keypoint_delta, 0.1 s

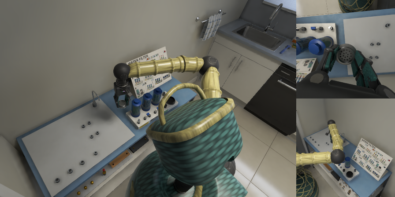R -70 763 658, 0 100 0, -93 0 -37, 48. Camera 986, 8 73 67, 99 -11 0

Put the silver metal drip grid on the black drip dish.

R545490528491500492515501504
